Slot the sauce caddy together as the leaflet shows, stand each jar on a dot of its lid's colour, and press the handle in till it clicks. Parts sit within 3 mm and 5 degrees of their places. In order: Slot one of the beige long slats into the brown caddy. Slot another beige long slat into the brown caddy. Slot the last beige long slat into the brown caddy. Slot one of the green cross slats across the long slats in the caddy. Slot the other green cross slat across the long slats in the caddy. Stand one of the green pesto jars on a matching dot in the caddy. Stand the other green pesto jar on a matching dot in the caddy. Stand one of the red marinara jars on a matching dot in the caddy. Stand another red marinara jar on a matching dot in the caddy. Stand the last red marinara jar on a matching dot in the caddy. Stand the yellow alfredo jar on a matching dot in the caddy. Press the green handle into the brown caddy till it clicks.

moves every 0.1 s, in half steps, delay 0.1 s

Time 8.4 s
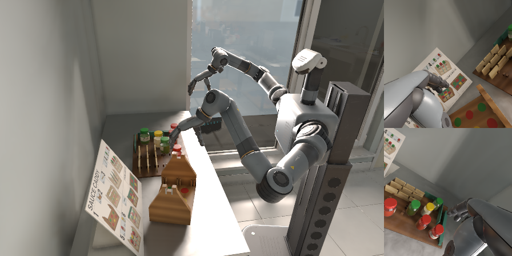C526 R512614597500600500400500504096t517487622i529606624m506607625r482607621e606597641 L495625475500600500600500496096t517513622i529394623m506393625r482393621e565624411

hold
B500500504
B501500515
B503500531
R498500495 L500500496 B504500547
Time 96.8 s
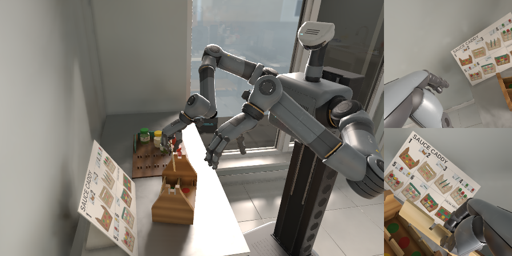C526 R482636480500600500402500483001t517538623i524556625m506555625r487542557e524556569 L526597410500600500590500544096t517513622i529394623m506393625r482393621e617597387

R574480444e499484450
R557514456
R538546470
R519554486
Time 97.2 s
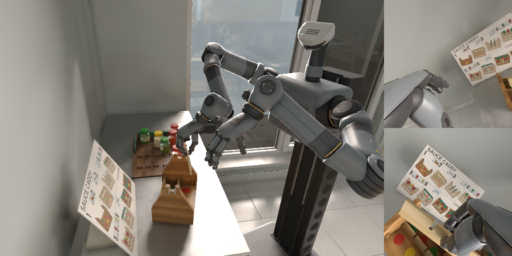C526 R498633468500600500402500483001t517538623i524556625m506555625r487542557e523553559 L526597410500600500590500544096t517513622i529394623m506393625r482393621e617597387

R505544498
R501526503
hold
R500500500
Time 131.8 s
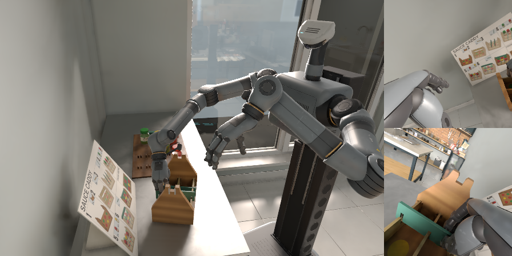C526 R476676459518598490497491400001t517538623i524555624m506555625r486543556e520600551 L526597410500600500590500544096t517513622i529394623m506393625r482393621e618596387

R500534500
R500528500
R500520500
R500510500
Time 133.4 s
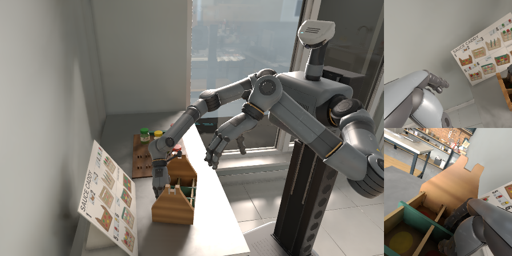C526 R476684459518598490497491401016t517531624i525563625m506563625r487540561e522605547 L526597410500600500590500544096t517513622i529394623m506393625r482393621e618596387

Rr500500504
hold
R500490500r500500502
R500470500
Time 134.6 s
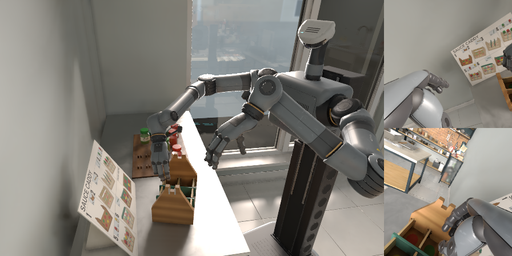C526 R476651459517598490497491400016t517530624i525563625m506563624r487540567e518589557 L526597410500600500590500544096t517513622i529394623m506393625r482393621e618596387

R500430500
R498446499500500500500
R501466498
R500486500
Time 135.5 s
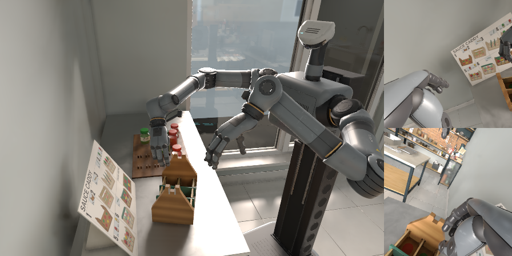C526 R476636459517598490497491400016t517530624i525563625m506563624r487540567e517581560 L526597410500600500590500544096t517513622i529394623m506393625r482393621e618596387

R476514559502526501500t500484500i501515500m500515500
R471518572503530503500t500485500i501514500m500514500e510480560
R466520579503534503500i501509500m500509500
R465520581503536503500
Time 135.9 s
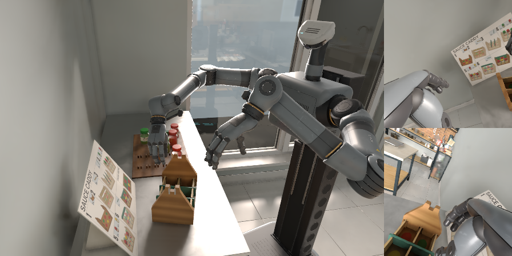C526 R471639470514598489479492402047t517515624i526579625m506579624r487540567e519578570 L526597410500600500590500544096t517513622i529394623m506393625r482393621e618596387

R466524583504536501500
R466522583504536501500
R470522585505536504500e522480548
R475522583505536504500e523478544
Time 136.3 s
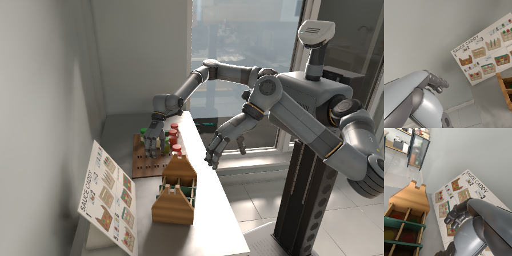C526 R463644488509599488454494412055t517511624i527583625m506583624r487540567e524575583 L526597410500600500590500544096t517513622i529394623m506393625r482393621e618596387

R480520582504536501500
R483522584504536501500
R487522585504536501500
R490522584504536501500
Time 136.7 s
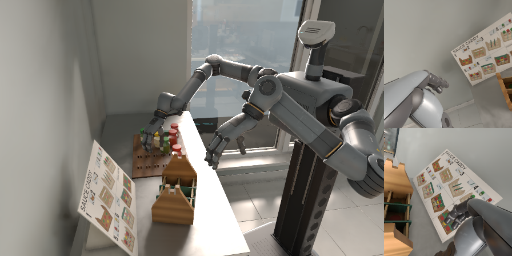C526 R458649506505599490432496427055t517511624i527583625m506583624r487540567e529572593 L526597410500600500590500544096t517513622i529394623m506393625r482393621e618596387

R495524587504538500500
R500522586504538500500
R502520587506536500500
R506522587506536500500
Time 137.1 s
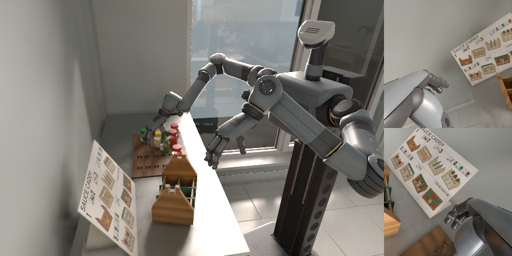C526 R457653525502600492414497449055t517511624i527583625m506583624r487540567e536572602 L526597410500600500590500544096t517513622i529394623m506393625r482393621e618596387

R512522587504536500500
R514522588504536500500
R516522588504536500500
R517522587504536500500
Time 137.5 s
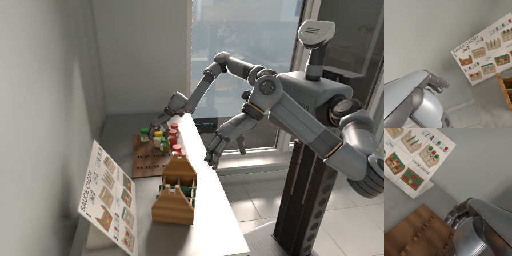C526 R459658544500600496404499473055t517511624i527583625m506583624r487540567e543571609 L526597410500600500590500544096t517513622i529394623m506393625r482393621e618596387

R517520582504534500500
R515518575504532500500
R512514556503524499500
R510512540503516499500
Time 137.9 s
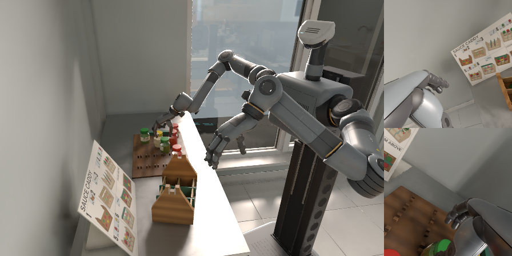C526 R463662562499600499400499499055t517511624i527583625m506583624r487540567e549570613 L526597410500600500590500544096t517513622i529394623m506393625r482393621e618596387

R504506521503508499500
R501502507
hold
R500500500500500500500
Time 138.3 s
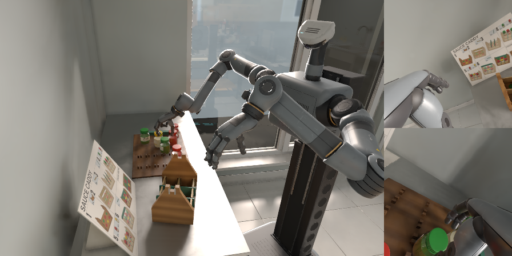C526 R464664568500600500400500506055t517511624i527583625m506583624r487540567e551569614 L526597410500600500590500544096t517513622i529394623m506393625r482393621e618596387

hold
R500502500
R497514497
R493528495
R494536498
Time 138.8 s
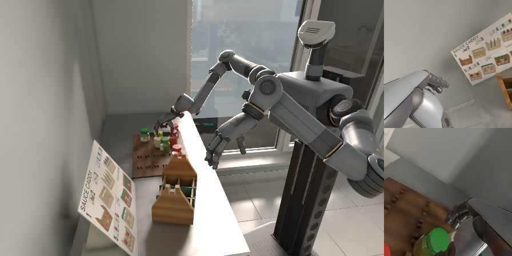C526 R464666567500600500400500506055t517511624i527583625m506583624r487540567e550570614 L526597410500600500590500544096t517513622i529394623m506393625r482393621e618596387

R497534501e486510492
R500520500
R501504498
hold
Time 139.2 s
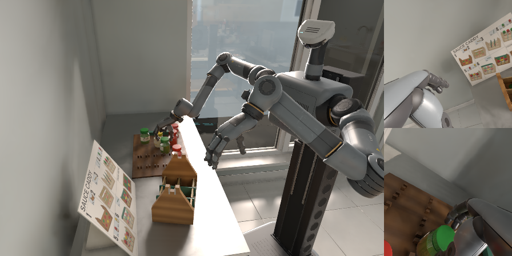C526 R463672567500600500400500506055t517511624i527583625m506583624r487540567e547572612 L526597410500600500590500544096t517513622i529394623m506393625r482393621e618596387

hold
Rt500504500i500497500m500497500
Rt500506500i500495500m500495500
hold
Rt500504500i500495500m500495500
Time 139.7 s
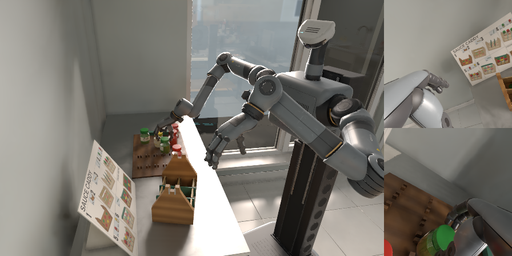C526 R463672567500600500400500506052t517513624i527581625m506581624r487540567e547572612 L526597410500600500590500544096t517513622i529394623m506393625r482393621e618596387

Rt500499500i500495500m500495500
Ri500495500m500495500
Ri500500499m500498500
Rt501511498i500497499m500498499r500500499
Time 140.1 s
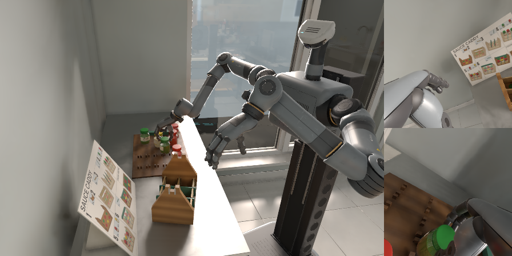C526 R463672567500600500400500506044t516514624i526575625m506575625r487540567e547572612 L526597410500600500590500544096t517513622i529394623m506393625r482393621e618596387

Rt502520497i499493499m500495499r500500497
Rt502526494i499488498m500490497
R500496500t502523495r500500497
R500482500t502523495i499486498m500488497r500500497
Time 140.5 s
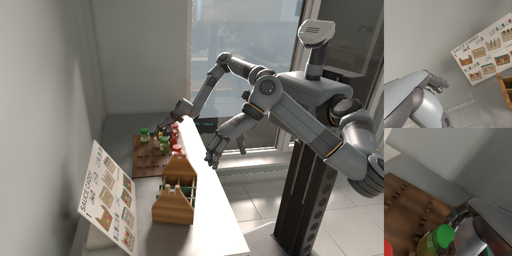C526 R463672567500600500400500506041t517518623i526575624m506575624r487540564e547572612 L526597410500600500590500544096t517513622i529394623m506393625r482393621e618596387

R500464500r500500497
R501444498r500500497
R501428498
R501414496t502524495m500488496r500501497
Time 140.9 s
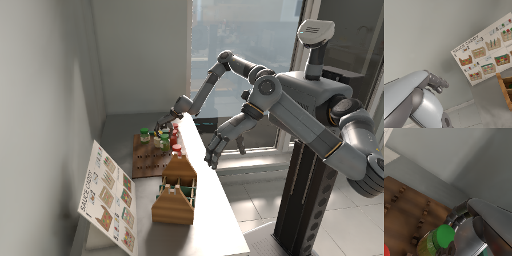C526 R463665567500600500400500507040t517518623i526575625m506574625r487540561e549569613 L525597410501600500590500544096t517513622i529394623m506393625r482393621e618596387

R499406487
R492416460
R487436430r500501499
R483466409
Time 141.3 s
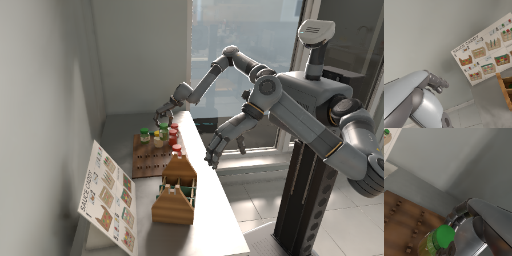C526 R462647564500600500400500507040t516517624i526574625m506574624r487541558e553564615 L526597410500600500590500544096t517513622i529394623m506393625r482393621e618596387

R481488397500502500500
R482502396
R483504396e437524447
R485504397
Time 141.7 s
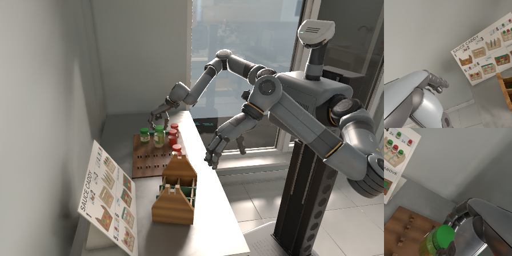C526 R458643543500600500400500507040t516517624i526574625m506574624r487542557e542569607 L525597410500600500590500544096t517513622i529394623m506393625r482393621e618596387

R488502396
R495504395
R499504394
R503504396e459520430
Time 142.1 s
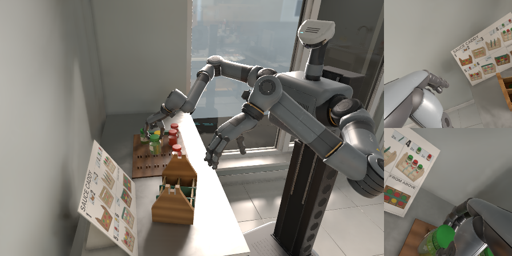C526 R456645523500600500400500507040t516517624i526574625m506574624r487542557e529575594 L526597410500600500590500544096t517513622i529394623m506393625r482393621e618596387

R509504396e464514428
R518504397e470512425
R524504398500498500500
R530504400
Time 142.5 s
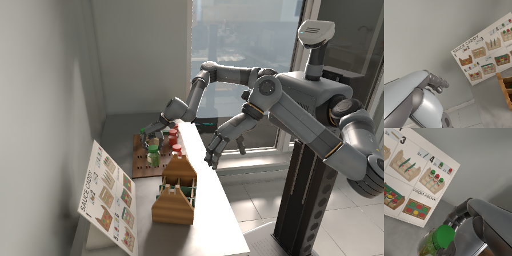C526 R457646498500600500400500507040t516517624i526574625m506574624r487542557e521579578 L526597410500600500590500544096t517513622i529394623m506393625r482393621e618596387

R534502399
R537504403
R539504404499500502500e492510417
R541504402e499510418
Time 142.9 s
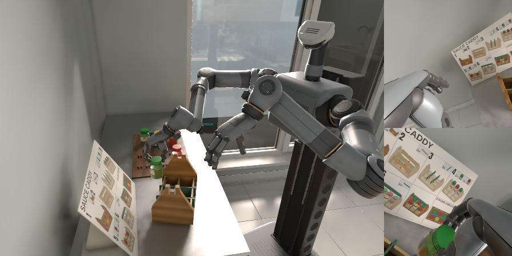C526 R464648476501600500400501507040t516517624i526574625m506574624r487542557e518583561 L526597410500600500590500544096t517513622i529394623m506393625r482393621e618596387

R540504406e504510415
R537510414e509512419
R532516427e512514432
R522530455e511520457
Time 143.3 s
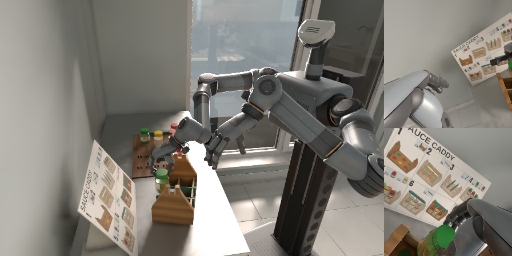C526 R472649456500600500400500507040t516517624i526574625m506574624r487542557e518585543 L526597410500600500590500544096t517513622i529394623m506393625r482393621e618596387

R507530481
R501522498
hold
Rt504524494r500501499
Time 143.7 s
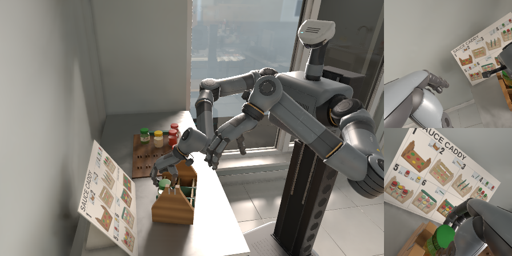C526 R475656450500600500400500507040t516517624i526574625m506574624r487542557e520589536 L526597410500600500590500544096t517513622i529394623m506393625r482393621e618596387

hold
hold
hold
R501502507
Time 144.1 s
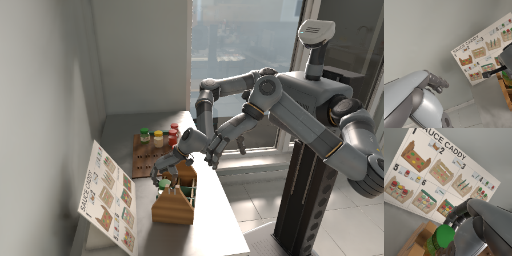C526 R475656450500600500400500507040t517517623i526575625m506574624r486543556e520589536 L526597410500600500590500544096t517513622i529394623m506393625r482393621e618596387

R502506512499498502500
R501512507
R501516503
R502522501
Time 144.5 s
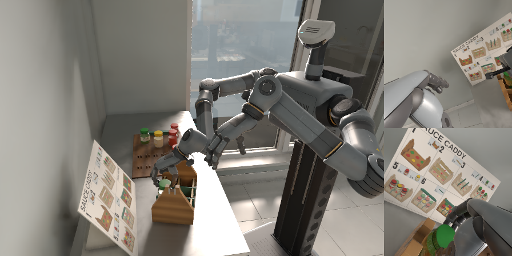C526 R475658451499600500400499506040t517518623i526575625m506574624r486543556e520590538 L526597410500600500590500544096t517513622i529394623m506393625r482393621e618596387

R502524501t502524495i499487497
R500528500
R500532500
R502534501
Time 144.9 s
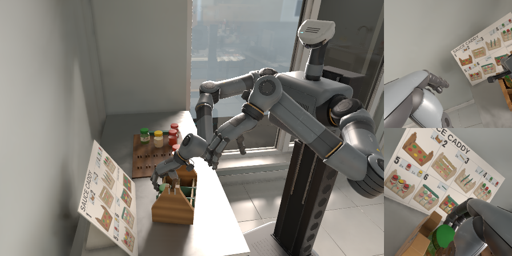C526 R475663451499600500400499506040t517517623i526574625m506574624r486543556e520593537 L526597410500600500590500544096t517513622i529394623m506393625r482393621e618596387

R502530501
R500526500e503506493
R500518500
R502510501
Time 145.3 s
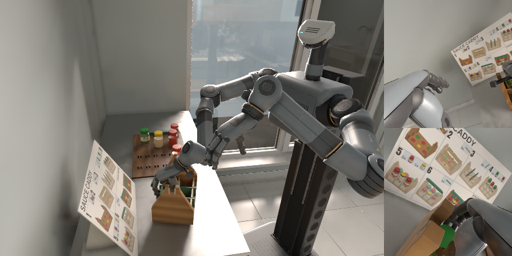C526 R475670451499600500400499506040t517517623i526574625m506573624r486543556e521596536 L526597410500600500590500544096t517513622i529394623m506393625r482393621e618596387

hold
hold
hold
R502512501t502519497i499491499m500492498
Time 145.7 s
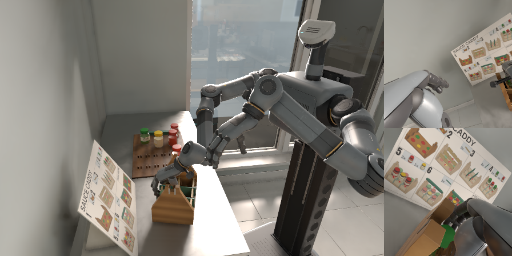C526 R475670451499600499400499506040t516517623i526574625m506573624r486543556e521596536 L526597410500600500590500544096t517513622i529394623m506393625r482393621e618596387

Rt501506499i500497499m500497499
Rt500499500i500501500m500501500
R500510500501500498500t500499500i500501500m500501500
Rt500499500i500502500m500502500
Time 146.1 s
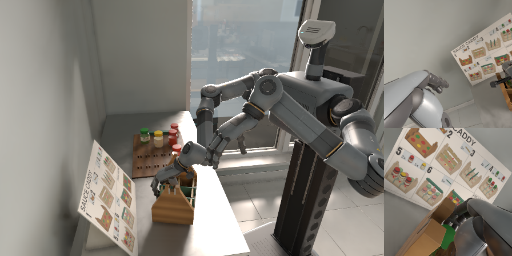C526 R475671451499600500400499506043t516515623i526575625m506575624r486543556e521596536 L526597410500600500590500544096t517513622i529394623m506393625r482393621e618596387

Rt500498500i500502500m500502500
Rt501495500i500505500m500506500r500499502
R502500501t501495500i501506500m500507500r500499505
Rt501497500m500505500r500499505
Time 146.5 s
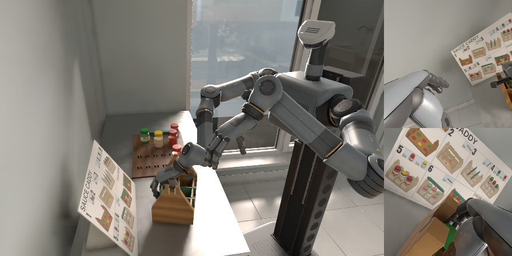C526 R475672451500600500400500506051t516512623i527579625m506579624r487542558e521596535 L526597410500600500590500544096t517513622i529394623m506393625r482393621e618596387

Rr500499505
R500496500r500499505
R500478500t500501500r500499504
R499458504r500499503
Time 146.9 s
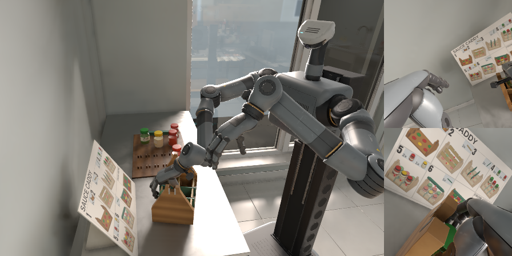C526 R475672451500600500400500506056t517510623i527583625m506583624r487541564e521596535 L526597410500600500590500544096t517513622i529394623m506393625r482393621e618596387

R487452523
R473460545503500499500
R459476570
R448494587504500500500e489482565
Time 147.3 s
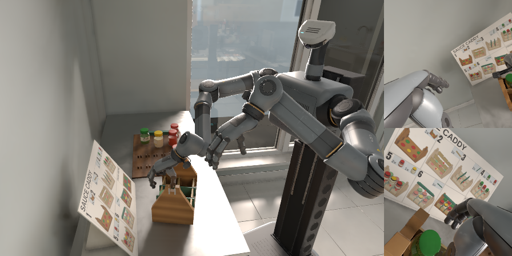C526 R471662457500600501400500506056t517511623i527583625m506583624r487540566e519592541 L526597410500600500590500544096t517513622i529394623m506393625r482393621e618596387

R443502593504500500500e493482566
R443500593504500500500e496486563
R445500594504502500500e498488558
R447502593504500500500e503488557
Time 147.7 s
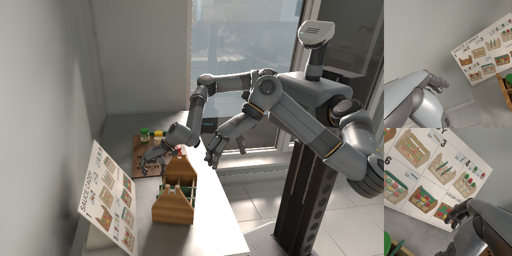C526 R459662478500600504400499506056t517511623i527583625m506583624r487540567e518589555 L526597410500600500590500544096t517513622i529394623m506393625r482393621e618596387

R449502596504500500500e505490556
R449500596504500500500e507490552
R452500597504500500500e507488548
R456500599504502500500
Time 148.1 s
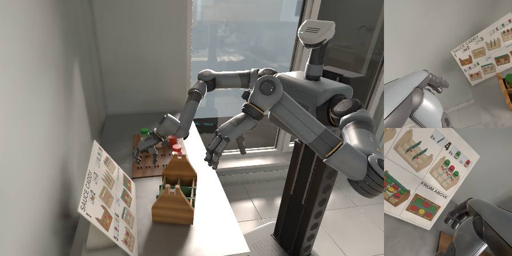C526 R448662498500600507400500506056t517511623i527583625m506583624r487540567e519586567 L526597410500600500590500544096t517513622i529394623m506393625r482393621e618596387

R461500603504502500500
R465502602504500500500
R469502604504500500500
R471500605504500500500e515484543
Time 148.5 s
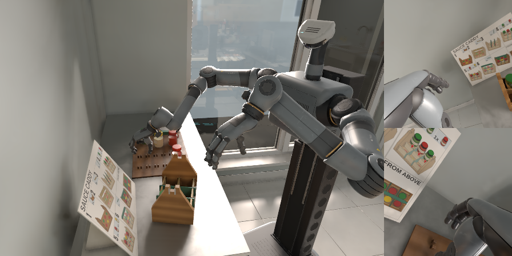C526 R440663520500599510400500506056t517511623i527583625m506583624r487540567e521584578 L526597410500600500590500544096t517513622i529394623m506393625r482393621e618596387

R475500606504500500500
R479498606504500500500
R483500605504502500500
R485500608504502500500
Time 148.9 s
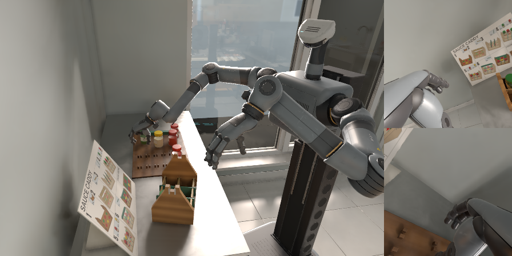C526 R435663544501599513400500506056t517511623i527583625m506583624r487540567e525582588 L526597410500600500590500544096t517513622i529394623m506393625r482393621e618596387

R486502609504500500500
R488502610506500500500
R491500608e519488527
R492500607504500500500e518490525
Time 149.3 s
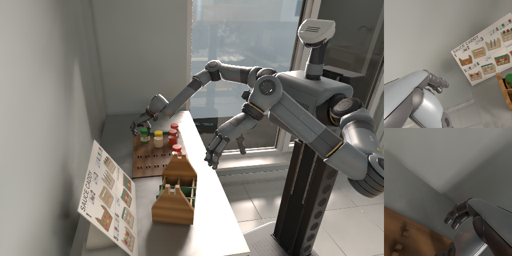C526 R432663567501599517400500506056t517511623i527583625m506583624r487540567e530580595 L526597410500600500590500544096t517513622i529394623m506393625r482393621e618596387

R492498600504500500500e512494518
R493500592504500500500
R493500571
R497500551
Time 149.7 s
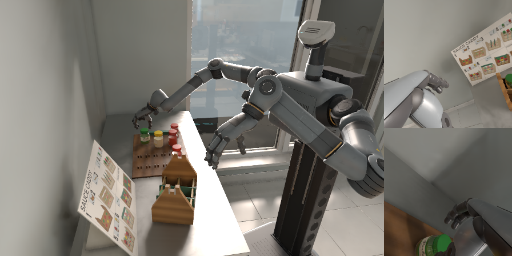C526 R430663588501598520400500506056t517511623i527583625m506583624r487540567e534578600 L526597410500600500590500544096t517513622i529394623m506393625r482393621e618596387

R498498525502500501500
hold
R500500500
hold
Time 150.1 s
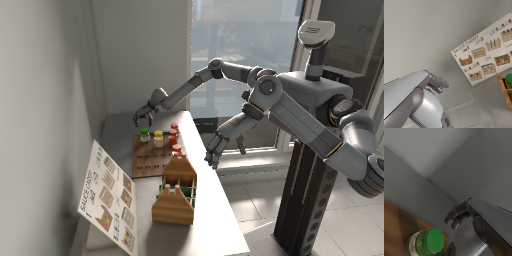C526 R430663593501598520400500506056t517511623i527583625m506583624r487540567e534579601 L526597410500600500590500544096t517513622i529394623m506393625r482393621e618596387

R500502500
R500512500500502500500
R497522501
R497526501
R498528499
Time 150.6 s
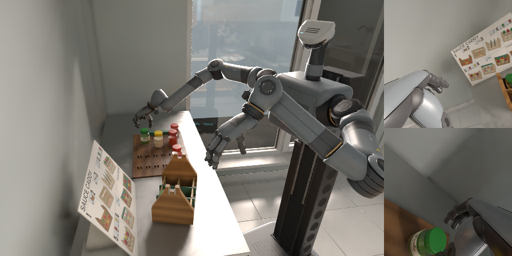C526 R429666593501598521400500507056t517511623i527583625m506583624r487540567e534580600 L526597410500600500590500544096t517513622i529394623m506393625r482393621e618596387

R500528500
R502524501
R500512500
hold
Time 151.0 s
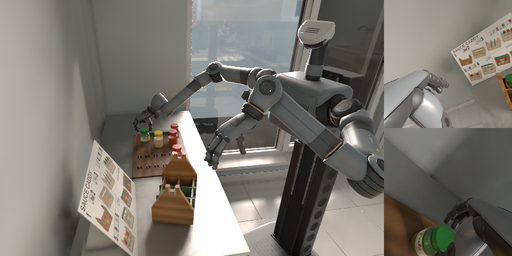C526 R429672593502598521400500507056t517511623i527583625m506583624r487540567e533583599 L526597410500600500590500544096t517513622i529394623m506393625r482393621e618596387

hold
hold
R500500500501500498500t500505500i500495500m500495500
hold
R501500498500500500500t500505500i500495500m500495500
